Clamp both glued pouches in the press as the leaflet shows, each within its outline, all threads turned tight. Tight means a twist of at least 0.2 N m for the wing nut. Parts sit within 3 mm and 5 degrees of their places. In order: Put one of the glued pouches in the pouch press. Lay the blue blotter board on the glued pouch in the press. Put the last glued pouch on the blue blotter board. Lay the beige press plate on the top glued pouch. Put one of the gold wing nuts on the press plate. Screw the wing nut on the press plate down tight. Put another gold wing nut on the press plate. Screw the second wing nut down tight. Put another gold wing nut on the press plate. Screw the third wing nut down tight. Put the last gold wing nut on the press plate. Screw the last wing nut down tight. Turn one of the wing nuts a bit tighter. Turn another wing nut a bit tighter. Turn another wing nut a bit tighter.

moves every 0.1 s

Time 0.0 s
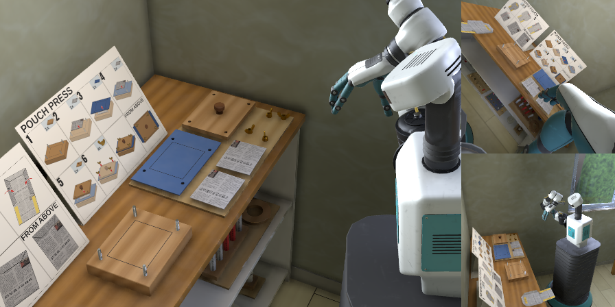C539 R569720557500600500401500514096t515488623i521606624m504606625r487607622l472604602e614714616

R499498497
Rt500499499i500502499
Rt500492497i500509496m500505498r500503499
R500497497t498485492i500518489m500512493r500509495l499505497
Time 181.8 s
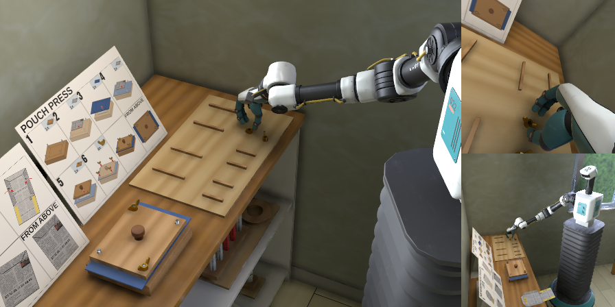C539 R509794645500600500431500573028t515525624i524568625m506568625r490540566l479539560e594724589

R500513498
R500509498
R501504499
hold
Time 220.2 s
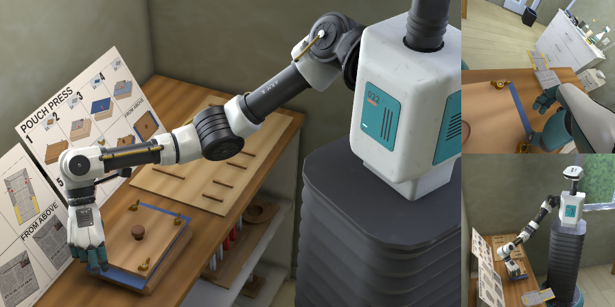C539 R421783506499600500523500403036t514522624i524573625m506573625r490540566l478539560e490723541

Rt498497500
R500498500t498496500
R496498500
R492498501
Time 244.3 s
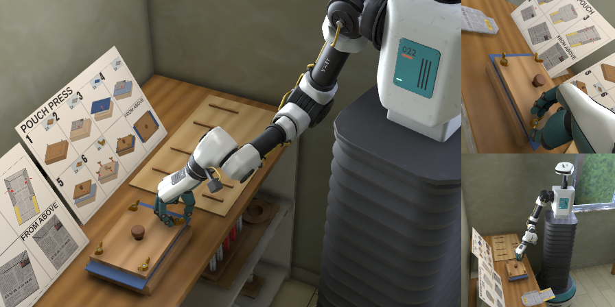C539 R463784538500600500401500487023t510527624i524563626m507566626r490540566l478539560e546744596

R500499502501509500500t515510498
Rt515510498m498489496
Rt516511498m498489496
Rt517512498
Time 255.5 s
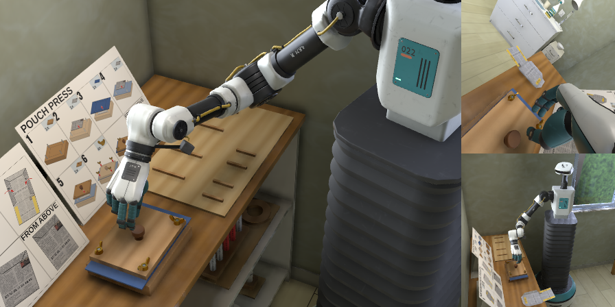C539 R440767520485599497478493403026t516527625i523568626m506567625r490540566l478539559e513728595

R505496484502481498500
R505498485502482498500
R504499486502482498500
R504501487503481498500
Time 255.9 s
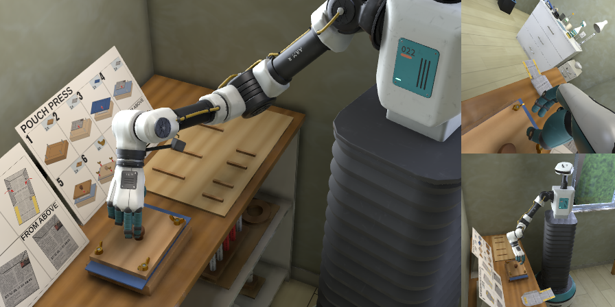C539 R442767514489599496504497400026t516527625i523568626m506567625r490540566l478539559e509728584

R503504487503481498500
R503507488503482498500
R505509488503482497500
R507510488503482497500
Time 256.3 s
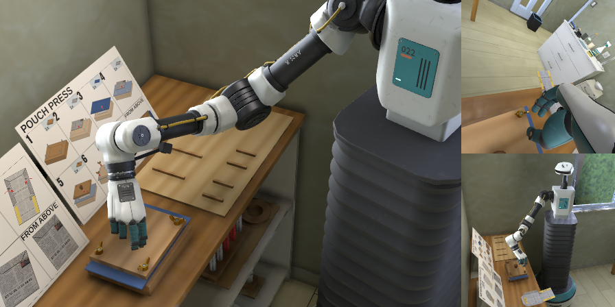C539 R443770509494600498531500405026t516527625i523568626m506567625r490540566l478539559e505725570

R509511489502482497500
R510509490502485497500
R509506492501488497500
R507502495501493498500
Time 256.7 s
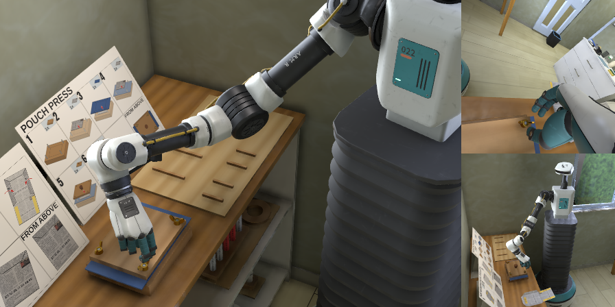C539 R446775505499600500552501414026t516527625i523568626m506567625r490540566l478539559e503721558

hold
hold
R502498501500500500500
hold
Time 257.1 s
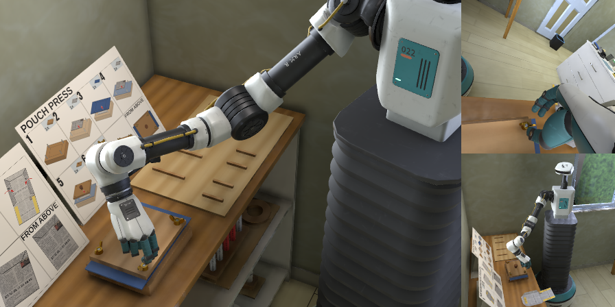C539 R447775505499600500554501416026t516527625i523568626m506567625r490540566l478539559e503720556

R501500500500501500500t499502500i500498500m500499501
R501505499500507500500t500509498i500496499m500497499
R502509499499512500500t500503500i500496500m500497500
R502512501499509500500t501509498i500496499m500496499r500500499
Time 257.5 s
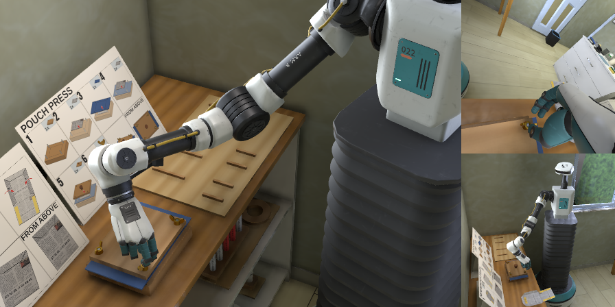C539 R447778504500600500546500411017t515532624i523564625m506564625r490540566l478539559e504722558

R501512501t500498500i500501500m500501500r500500501
R501511500i501500500m500500501r500500501
R502508499t499496501m500500501
R502505500i500499500
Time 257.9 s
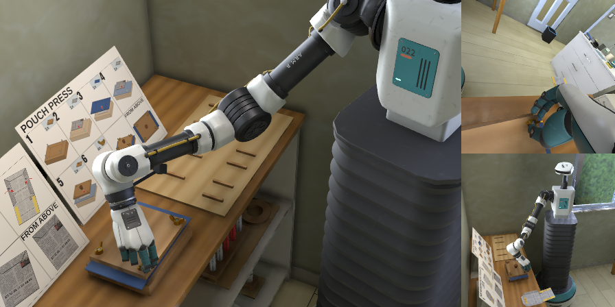C539 R447783504500600500544500410018t515531624i524563625m506564626r490540566l478539559e505723557

R502503500500501500500
R501501500500507500500
R501499500500515500500
R502498501501529500500
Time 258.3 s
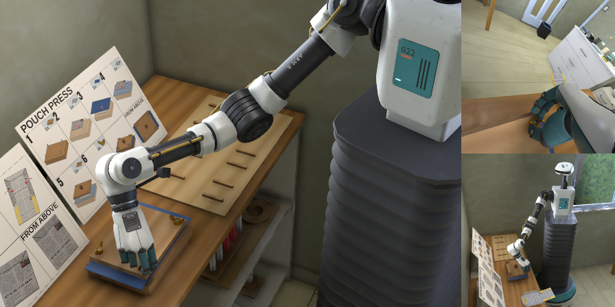C539 R447784504500600500534500406018t515530624i524563625m506563626r490540566l478539559e506725560

R502498500501542500500
R502499499500548501500
R501499498500550501500
R500499498500551500500m500498499
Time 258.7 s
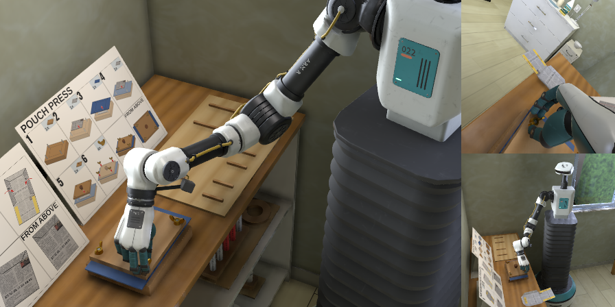C539 R447784504500600501470501405019t515530624i524563625m506565626r490540566l478539559e519736570

R500499498500550500500
R500499498500548501500
R500499499501544501500
R500499499501541501500t501501500m500497499
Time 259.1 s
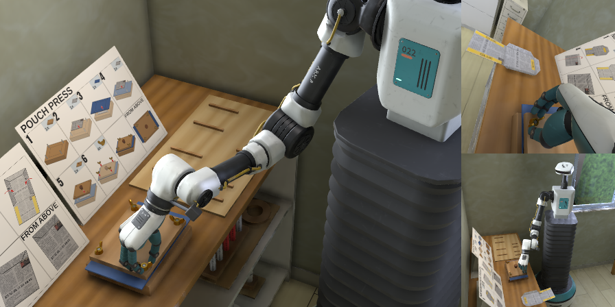C539 R447784503500600499416500445020t514530625i524563625m507565626r490540566l478539559e531742564

R500498499501537500500
R500498500501534500500
R500499500501530500500t504502499m499496498
R500499501501527501500m498495498
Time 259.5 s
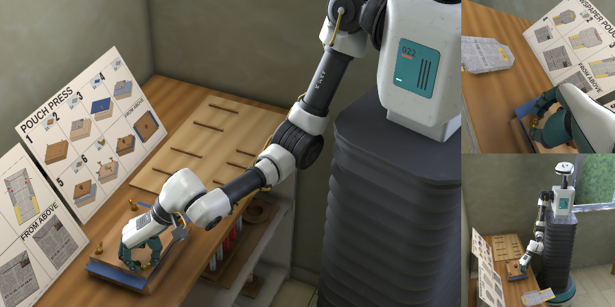C539 R446784503500600500400500491021t511528625i524563625m508565626r490540566l478539559e535742554

R500498501500523501500t506504499
R501498501500518500500t507504499
R501498501500514500500t505505500m499496499r500500499
R501498501501509500500t505509498i500497499m499495498r500500498l501500499
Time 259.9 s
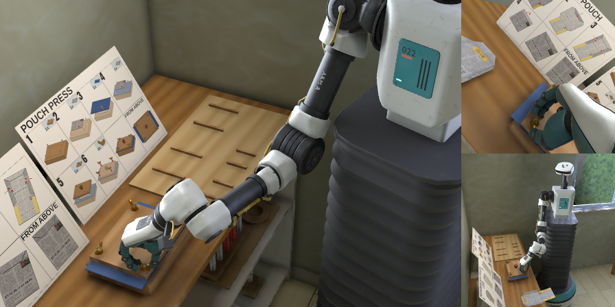C539 R446784503500600499401500516022t510528624i524563625m507565626r490540566l478539559e534740548

Rt506514497i499495499m499493497r500500497l501501497
Rr500500497
Rt507511498i500498500r500500497l501500497
R501498502500500500500m499493498l500500498
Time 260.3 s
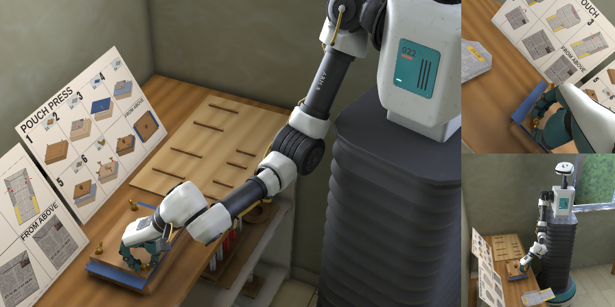C539 R446784503500600500402500521018t509529624i523558624m508566626r490540563l479540556e534740547

R501498502500496500500t507503500i501507501m499499499l501500500
R501498502500491500500t506490501i501518502m499510500r500500502l500500502
R501498502500487500500t505481501i500522501m500516500r500501504l500499504
R502498501500483500500t505480500i500518500m499517500
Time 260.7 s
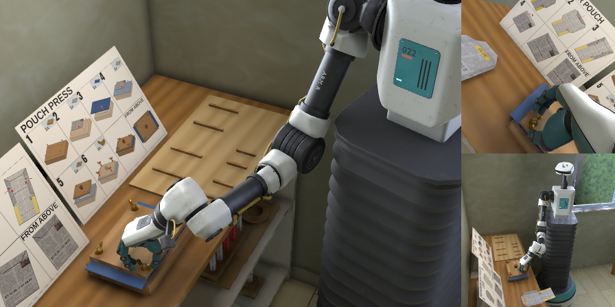C539 R446784503500600500400500510040t514520625i524575626m507575626r490540564l479539557e535741550

R502498500500481500500r500500502
R502498500500481500500t500496500m499504500
R502498500499483500500m499500500
R501497500499486500500
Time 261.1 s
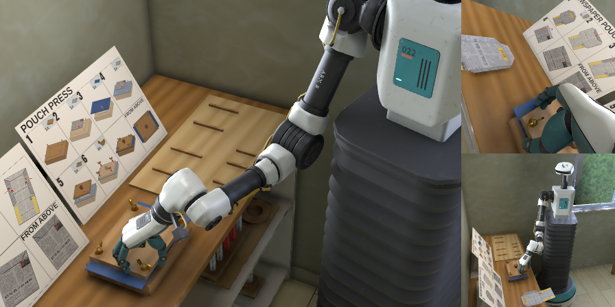C539 R446784503500600500401500483061t515509625i524584625m506585626r490540566l479539559e535742556

R502496500500489500500t500501500
R502492499500492501500
R502482500500495501500
R504472501499497502500
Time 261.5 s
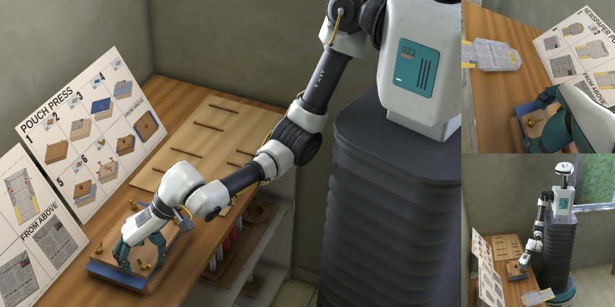C539 R446781503499600500404499471060t515510625i524584625m506584626r490540566l479539559e534743558

R511463503498499506500
R519459504497499511500
R525459505496500515500
R526464506496500516500
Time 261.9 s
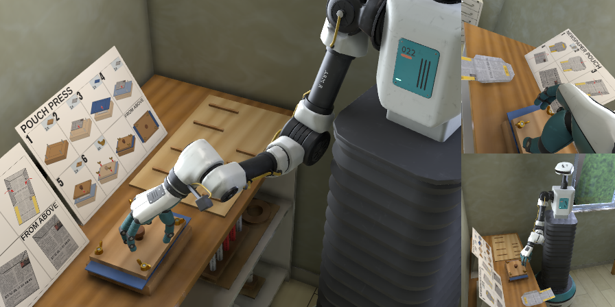C539 R452765505485599496406484470060t515510625i524584625m506584626r490540566l479539559e542746563

R523471506497500514500
R517479505498500510500
R508488502499500505500
R503495500499500502500
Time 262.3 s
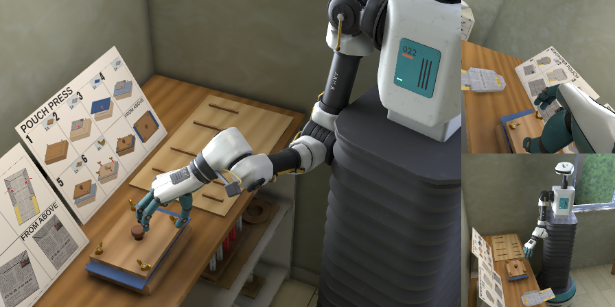C539 R459756507470595492409469471060t515510625i524584625m506584626r490540566l479539559e552748565

hold
hold
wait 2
R501499499
R501500499
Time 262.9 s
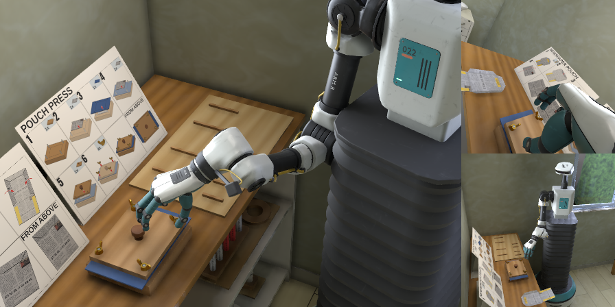C539 R459756507470595492410469471060t515510625i524584625m506584626r490540566l479539559e552748565

hold
R501499499
hold
hold
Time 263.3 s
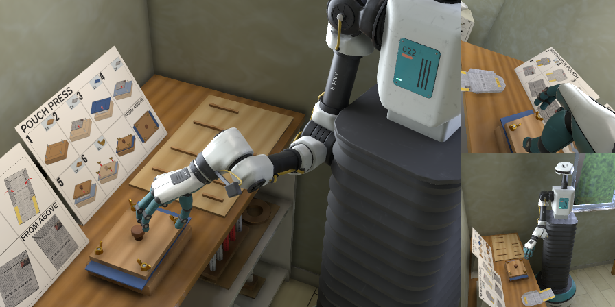C539 R459756507470595492410469471060t515510625i524584625m506584626r490540566l479539559e552748565

hold
hold
hold
hold
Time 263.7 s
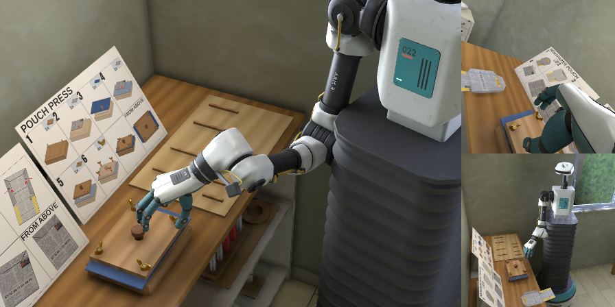C539 R459756507470595492410469471060t515510625i524584625m506584626r490540566l479539559e552748565

done
